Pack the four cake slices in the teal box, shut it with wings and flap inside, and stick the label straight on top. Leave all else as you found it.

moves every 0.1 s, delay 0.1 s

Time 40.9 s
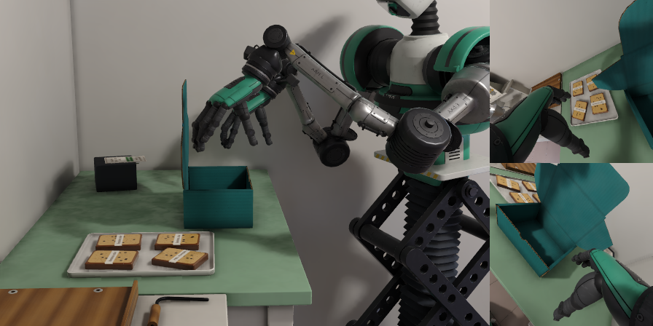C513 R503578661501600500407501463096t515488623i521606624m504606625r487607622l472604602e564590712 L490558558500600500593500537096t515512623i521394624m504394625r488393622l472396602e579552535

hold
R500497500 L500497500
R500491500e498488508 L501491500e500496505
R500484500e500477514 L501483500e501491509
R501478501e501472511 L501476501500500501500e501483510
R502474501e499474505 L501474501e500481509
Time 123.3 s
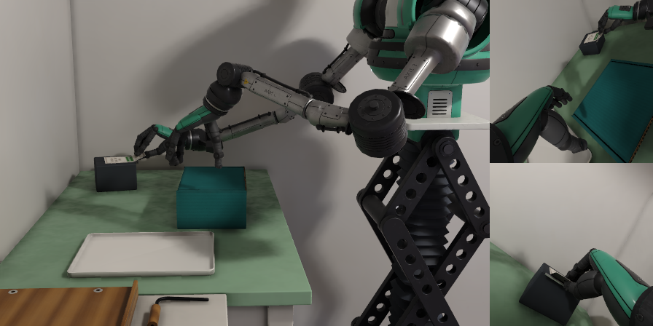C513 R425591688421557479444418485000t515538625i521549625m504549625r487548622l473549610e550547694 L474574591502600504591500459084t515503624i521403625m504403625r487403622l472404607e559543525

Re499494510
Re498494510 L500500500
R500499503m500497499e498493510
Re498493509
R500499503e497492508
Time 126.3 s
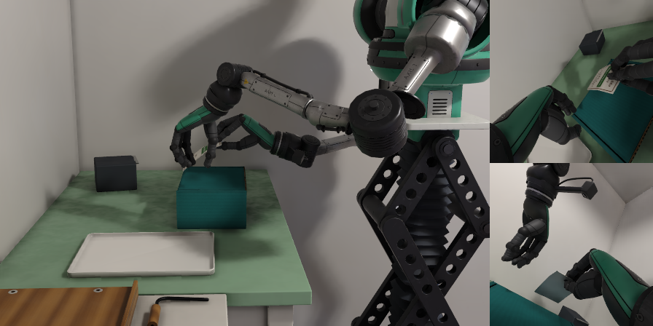C513 R485569620407537498463407499000t515539624i522549625m504550626r488545621l473549610e597566682 L474574591502600504591500459023t515474624i521438625m504436625r488435622l472437609e559543525

Lt500496500i500505500m500505500r500506500
Lt500496500m500505500r500505500
Lt500496500m500504500
Lt500495500
Lt500495500
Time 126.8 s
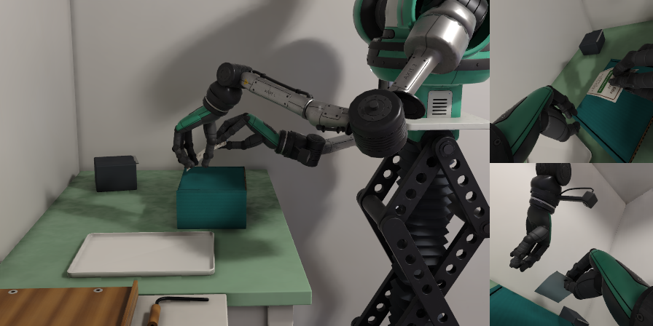C513 R486569618407538498462407499000t515539624i522549625m504550626r488545621l473549610e597566682 L474574591502600504591500459011t515469624i521443625m504443625r488442622l472441609e559543525

R500500500 Lt500495500
R501506501498501500500 Lt500497499i500502499m500501499
R503514503496502500500 Lt499500500i501500500m499500500
R503516502496502500500 Lt500499500
R501514501 Li500499501
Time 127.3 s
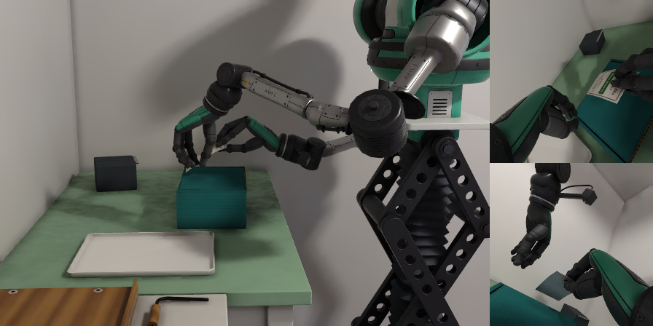C513 R486572619407537499462407503000t515539624i522549625m504550626r488545621l473549610e596566682 L474574591502600504591500459004t515463624i521444625m504444625r488443622l472441609e559543525

R502512500 L500500509499500499500
R504512500 L500500522499500498500m501500500
R505513501t502515494 L500501532499500498500
R506513501 L500503536498500498500
R506513500 L500505536498500497500
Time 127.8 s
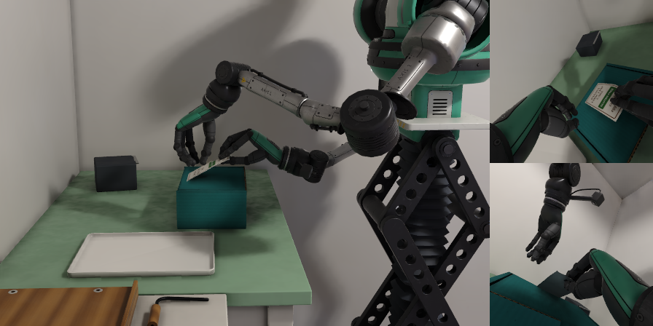C513 R488580619407537499463407505000t515539624i522549625m504550626r488545621l473549610e596566681 L474575600505600503591497459004t515462624i521443626m504444625r488443622l472441609e553544534

R504513500 L500507535499500497500
R502511500 L501513530499500498500
R501507499 L501519525499500498500
L501520516
R500501500 L500517508
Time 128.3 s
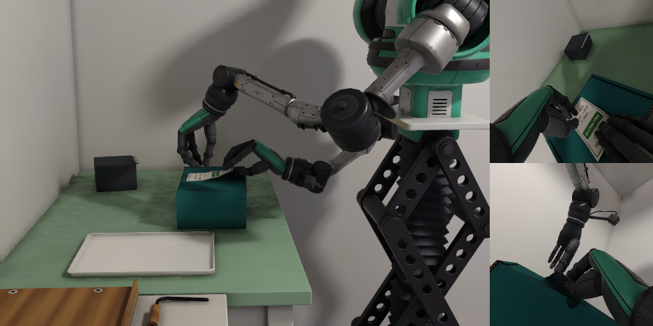C513 R490585619407538499462407505000t515539624i522549625m504550625r488545621l473549610e596566681 L474581616510600500591491459004t515462624i521443626m504444625r488443622l472441609e549545545

L501514502
L501510500
L500506499
L500506499
Li500500499
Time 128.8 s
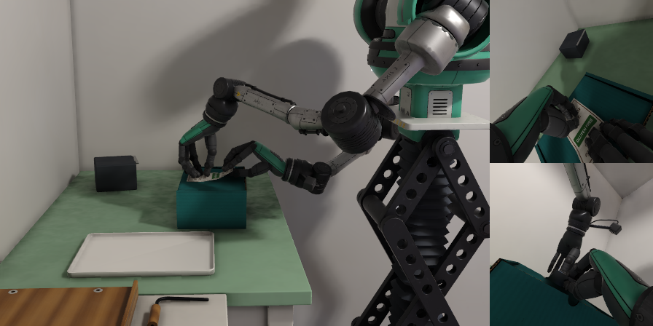C513 R490586619407538499462407505000t516539624i522549625m504550625r488546621l473549610e596566681 L474587618509600501591492459004t515463624i521444626m504444625r488443622l472441609e550546547

Lt499500500m499499500
Rt501514495m500496498
Rt501506498i499497499m500498499
R500498500t500499500i500501500m500501500 L500505499t500499500i500499500
R501497500r500501500l500501500 Lt500494499i500502500m501501500
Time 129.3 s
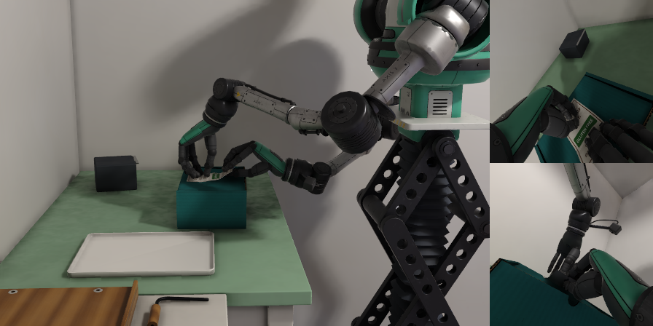C513 R490586619407538499462408505000t516538624i522549625m504550625r488545621l473549610e596566681 L474587618510600501591491459004t515463624i521444625m504444625r488443622l472441609e550546547

R501496501t500499500i500502501m500502500r500502500l500502500 L501505499t501490497i500504499m501502500
R501496501t500501499i501505501m500503500r500504500l500503500 Lt501489497
R501497500t500499499i501507502m500505500r500505500l500505500 Lt500495498
R502498500t499493499i500510500m500510500r500513501l499511500 Lt500499500i500501500
R502498500t499493499i500514501r500511500l500509500 Lt500501500i500499500m500498500
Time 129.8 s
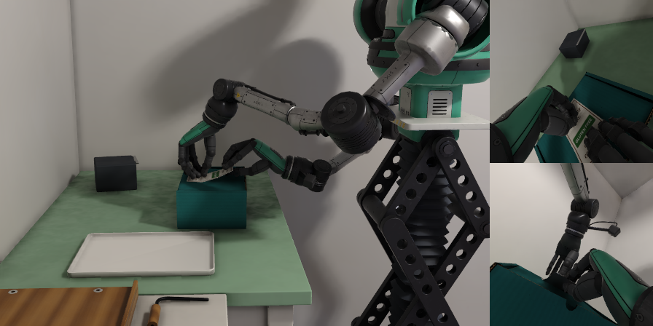C513 R490584619407538499462407505003t516533625i522549625m504553625r488549621l473552610e596566681 L474588618509600501591492459000t516456623i521446624m505447624r488443622l472441609e550546547

R502499500t499495499i499512500r500509500 Lt500502501m500498501
R502499500t499498499i500506500r500505500l500505500 Lt500502501
Li500499501
R502500500 Lt500501500
Rt500502500
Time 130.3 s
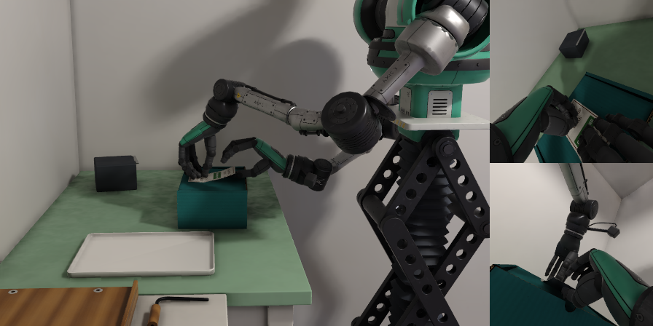C513 R490584619407537499463407505022t515525624i521562626m504562625r488562622l473564610e597566681 L474588618509600501591492459000t515458623i521446624m505447624r488443622l472441609e550546547

R502500499 Lt500502500
R502500499t500503500 Li500498501m499498501
Rt500503500 Lt500502501
R502500500t500503500
Lm500498501
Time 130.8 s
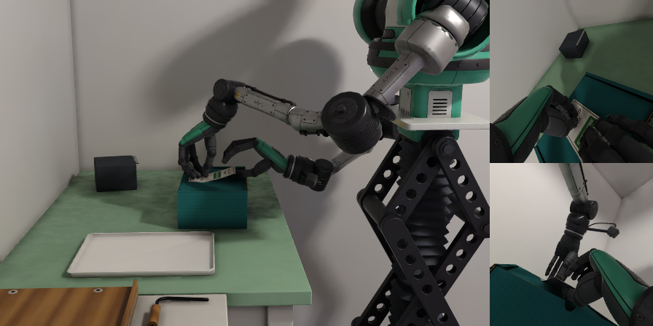C513 R491584619407537499463407505020t515527624i522562626m504562625r488563622l473565610e597566681 L474588618509600501591492459000t515459623i521447624m504446624r488443622l472441609e550546547

R502499500t500503500
hold
Lm500498501
R502500500
Rt500501500
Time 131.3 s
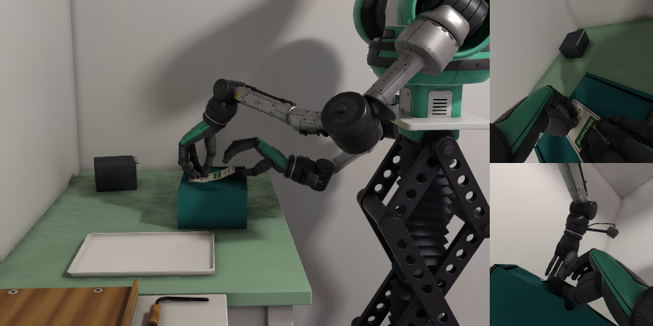C513 R491584619407537499463407505018t515529625i522562626m504562625r488563622l473565610e597566682 L474588618509600501591492459000t515459624i521447625m504446624r488443622l472441609e550546547

R501500500
Rt500501500 Lt500501500
R500500500t500502500
hold
R500500500
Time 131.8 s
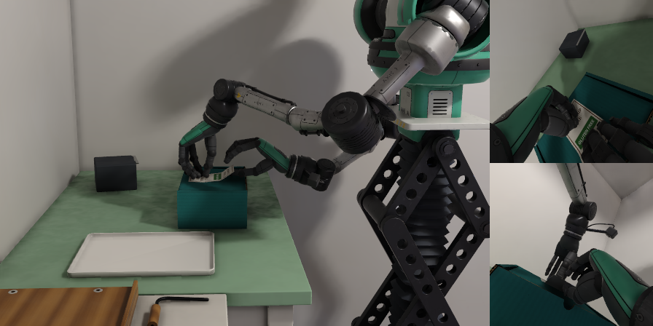C513 R492584619407538499462407505016t515531624i522562626m504562625r488563622l473565610e598566682 L474588618509600501591492459000t515461624i521447625m504446624r488443622l472441609e550546547

R501500500
hold
hold
hold
R500500500 L500505499
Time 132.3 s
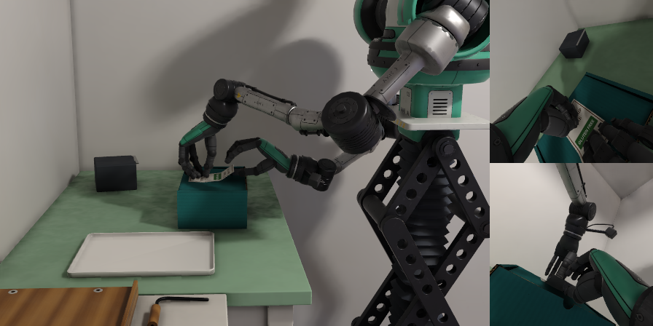C513 R492584619407538499462407505015t515532624i522562626m504562625r488563622l473565610e598566682 L474588618509600501591492459000t515461624i521447625m504446624r488443622l472441609e550546547

hold
R501500500
hold
R501500500
R501500500 L501505498
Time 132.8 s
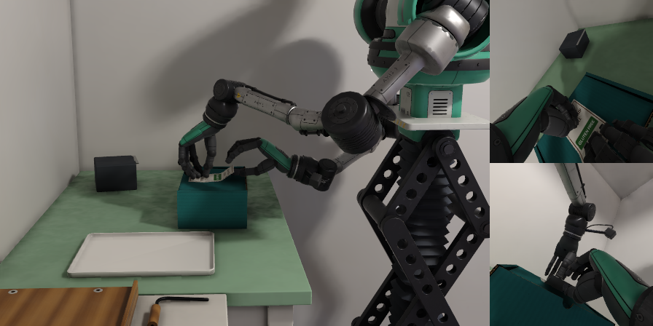C513 R493584619407538499462407505015t515532624i522562626m504562625r488563622l473565610e599566682 L474588618509600501591492459000t515461624i521447624m504446624r488443622l472441609e550546547

R501500500
R501500500
R502500499
hold
R501500500
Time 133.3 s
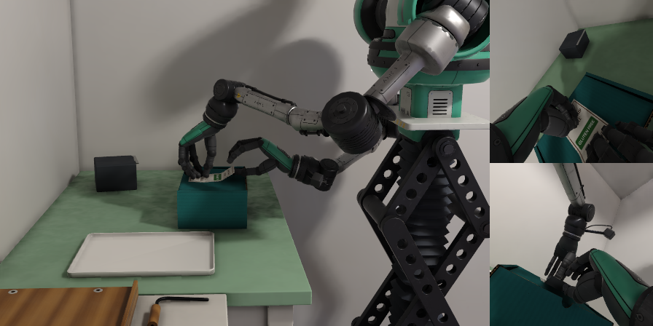C513 R494584619407538499462407505015t515532624i522562626m504562625r488563622l473565610e599566682 L474588618509600501591492459000t515461624i521447624m504446624r488443622l472441609e550546547

R501500500
R501501500
hold
R500500500
hold
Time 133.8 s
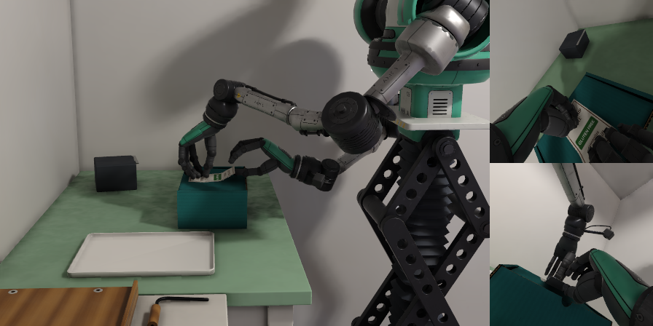C513 R495584619407537499463407505015t515532624i522562626m504562625r488563622l473565610e600566682 L474588618509600501591492459000t515461624i521447624m504446624r488443622l472441609e550546547

R500500500
R505499501e501499505
R511498504 L501504498
R514494514 L502499497
R512490527501500499500 L504494496t500501500i500496501m500497501
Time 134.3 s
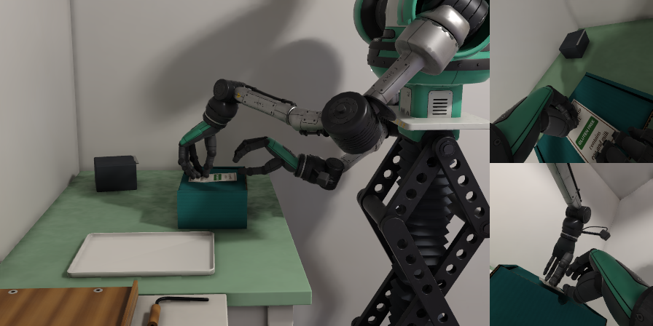C513 R498583621407538499462408505015t515532624i522562626m504562625r488563622l473565610e601565684 L474588618509600501591492459000t515461624i521446625m504446624r488443622l472441609e551546547

R502488541501500497500 L514493498m500498501
R491487550501500495500 L524497500i500499500
R484487553502499495500e504483539 L521506501
R482487553502499495500e500481538 L510512500
R483488551502500495500e501480535 L503509500m500501500
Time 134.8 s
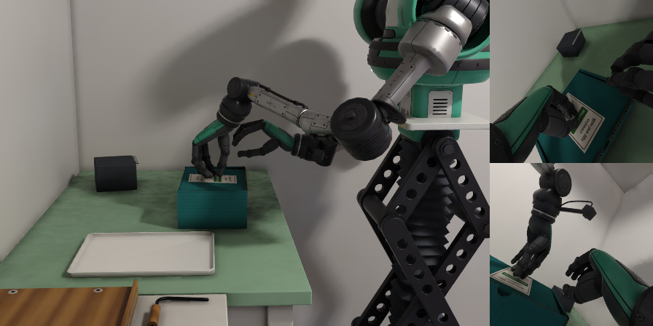C513 R496576645410544498456410502015t515532624i522562626m504562625r488563622l473565610e607558702 L482587617509600501591492459004t515462624i521444625m504443625r488443622l472441609e554549543

R486488548502500495500
R491490538 L503500500m500499501
R495493526501500498500 L507494502
R498496513 L518493509m500498501e502501498
R500498504500501500500 L528498515m500499500
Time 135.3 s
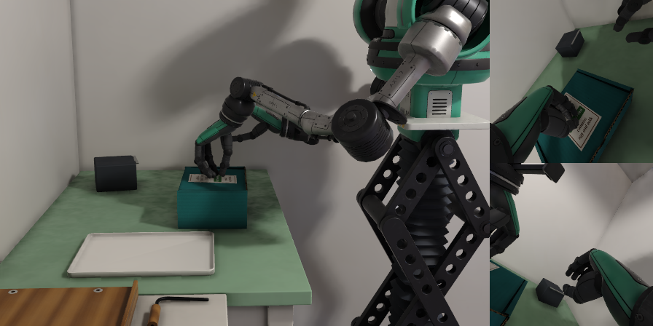C513 R490571665414550498450414499015t515532624i522562626m504562625r488563622l473565610e608548718 L484586618509600500591492459003t515462624i521444625m504444625r488443622l472441609e555549543

L522506511
L511511504
L503509500m500501500
hold
L499504499m500499501
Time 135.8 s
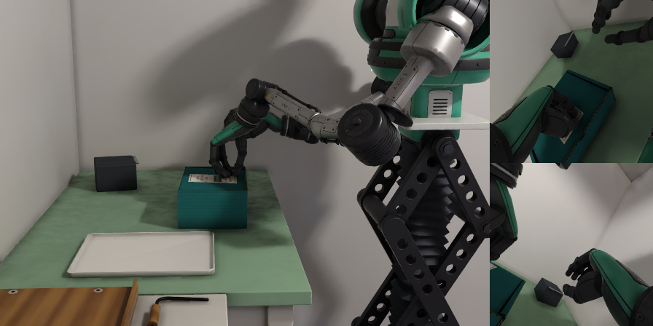C513 R491571665413550499450413499015t515532624i522562626m504562625r488563622l473565610e608548718 L492588622509600501591492459003t515462624i521445625m504445624r488443622l472441609e558551543

L497503499
L487502499
L476501498m500497502
L469501498i501496501m500496502
L467500499i501495502m500495502
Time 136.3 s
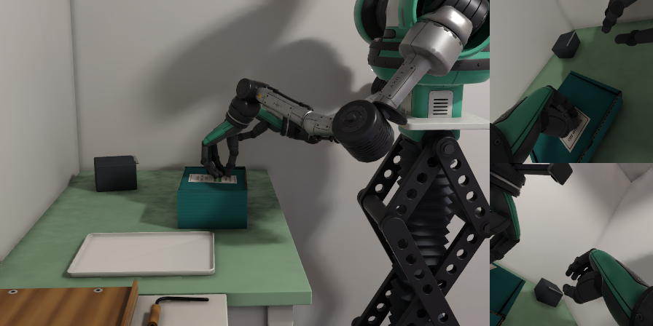C513 R491571665413550499450413499015t515532624i522562626m504562625r488563622l473565610e608548718 L485588622510600501591491459001t515462624i521446624m504446624r488443622l472441609e555550545

L466500499m499494502
L468500498i500495502m499494503
L480497496i500495502
L495493494i500495502
L517492487
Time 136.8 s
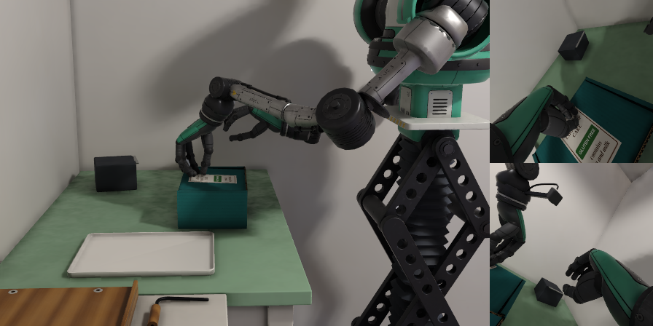C513 R490571665413550499450413500015t515532624i522562626m504562625r488563622l473565610e608548718 L472586621510599500591491459006t515462624i521441627m503441627r488443622l472441609e548545550

L536494482i500502499m500501499
L545500481i500503499m501503499
L544505485m501503499e525509470
R500500500 L529511492
L512514497
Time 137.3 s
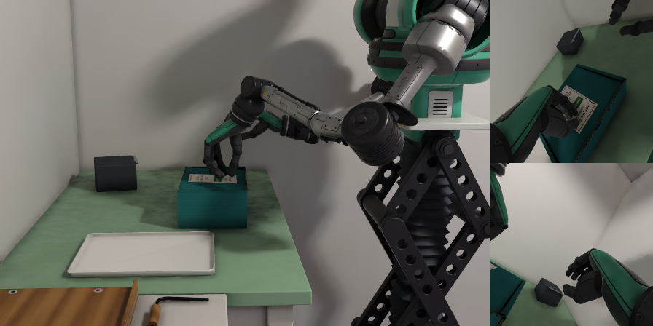C513 R491571665413550499450413499015t515532624i522562626m504562625r488563622l473565610e608548718 L491586613509600501591492459004t515462624i521443626m504443626r488443622l472441609e559550537

L503509500
hold
L501505500i500499500
L497504499m499498501
L488503499
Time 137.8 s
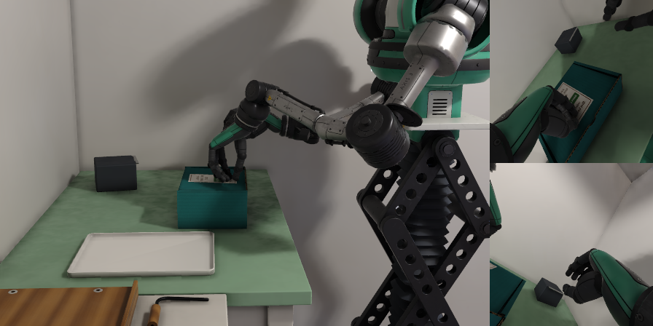C513 R490571665413550499450413499015t515532624i522562626m504562625r488563622l473565610e608548718 L492588613509600501591492459002t515462624i521445625m504445625r488443622l472441609e561550535

L477502499m499497501
L469501499i500496501m500496502
L466501499m500495502
L466500499i500495501
L469499499i500495502m500494503
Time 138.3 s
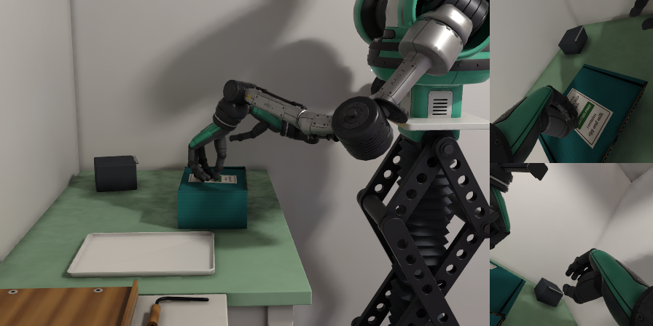C513 R491571665413550499450413499015t515532624i522562626m504562625r488563622l473565610e608548718 L477588613510600500591491459001t515462624i521446624m504446624r488443622l472441609e553547542

L477494499i500495502m500494503
L487488499
L495483498i501500500
L499481497i500502499m500502499
L500487497m500503498
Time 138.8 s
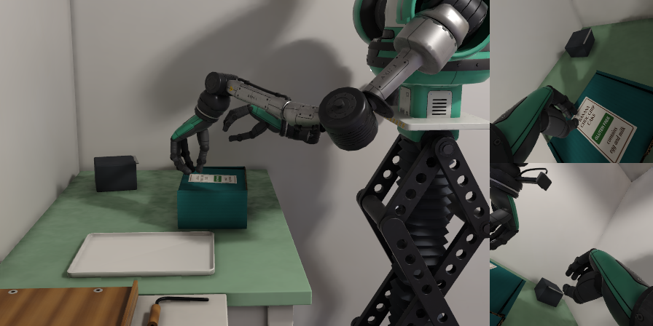C513 R490571665413550499450413499015t515532624i522562626m504562625r488563622l473565610e608548718 L470581612510600500591491459006t515462624i521442626m504440627r488443622l472441609e548543544

L500495499
Li500501500
Lm500501500
Rt500498500i499502500m500503500r499502500l500502500 L500498499t500504500i500497500m500497500r500496500l500496500
Rt500492500i499508500m500508500r499508500l500508500 L501491493t500510500i500491500m500491500r500491500l500492500
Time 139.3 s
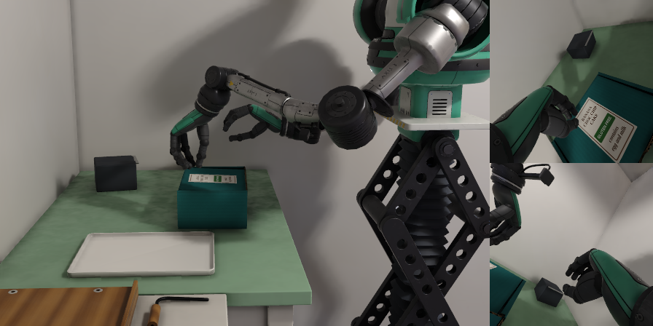C513 R490571665413550499450413499016t515531624i521562626m504562625r488563622l473565610e608548718 L470580611510600500591491459005t515463624i521443625m504443625r488442622l472441609e548543543

Rt500487500i500513500m500513500r500513500l500513500 L502482485501500501500t500515500i500485500m500486500r500488500l500489500
Rt500483500i500516500m500516500r500515500l500515500 L504475476501500503500t500517500i500483500m500485500r500486500l500486500
Rt500482500i500517500m500517500r500516500l500517499 L505472468501500503500t500518500i500482500m500483500r500484500l499482500
Rt500482500i500518500m500518500r500516500l500516498 L505473465502500503500t500518500i500483500m500482500r500481500l500480499
Rt500486500i500514500m500514500r500515500l500512497 L504477467502500503500t500518500i500483500m500482500r500481500l500482497
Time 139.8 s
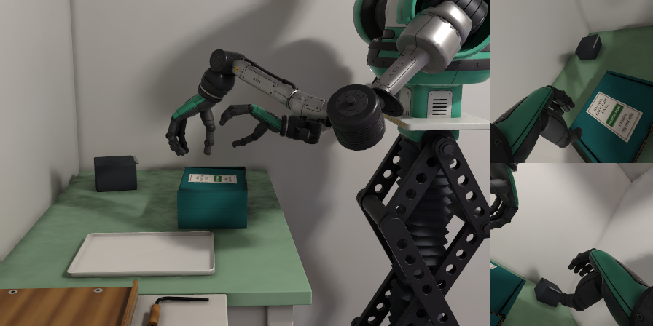C513 R490571665413550499450413499058t515511625i521583626m504583625r487583622l472586609e608548718 L472568600505600502591496459049t515485624i521421625m504422625r488422622l472420610e551542535

L504484474501500502500t500513500i500488500m500487500r500486499l501489497e509493477
Rl500502499 L503490482501500501500
L501494491
L500498497500500500500l500499500
hold
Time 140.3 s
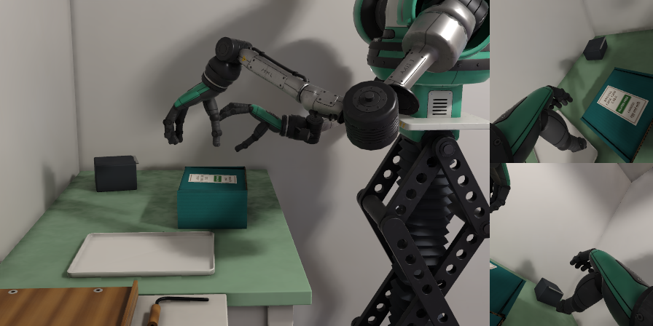C513 R490571665413550499450413499080t515499625i521594626m504594625r487595622l473593608e608548718 L473562590502600504591500459080t515501624i521406625m504406625r488405621l472405607e555539524

hold
hold
hold
hold
hold
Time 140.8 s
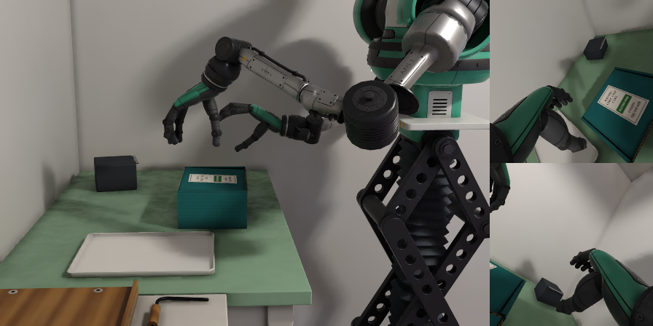C513 R490571665413550499450413499080t515499625i521594626m504594625r487595622l473593608e608548718 L473562589502600504591500459080t515501624i521406625m504406625r488405621l472404607e555539524

hold
hold
hold
hold
hold
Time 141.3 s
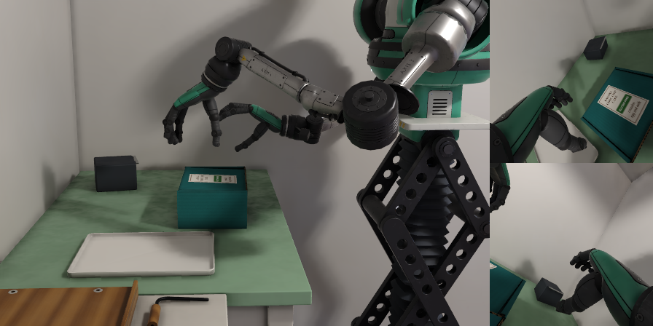C513 R490571665413550499450413499080t515499625i521594626m504594625r487595622l473593608e608548718 L473562589502600504591500459080t515501624i521406625m504406625r488405621l472404607e555539524

done
